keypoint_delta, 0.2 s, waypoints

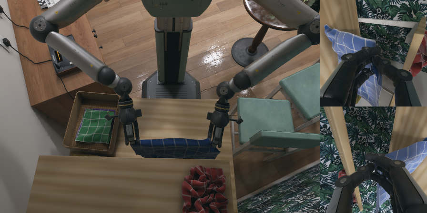R -142 923 219, 13 54 -83, -8 84 53, 0, tips 0 -7 144, 23 -5 144, 0 9 150, -23 -3 144. L 210 953 212, -16 55 -82, -12 -84 -54, 0, tips 0 8 145, 23 5 144, 0 -8 150, -23 4 144. Base. Camera 2008, -2 93 38, 100 3 0

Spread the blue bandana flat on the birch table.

R500516517500506504500505505t500509496i500500500m500486494r500501501 L500517518501505503501505504t500488494i500500500m500513494r500501500 B500500500
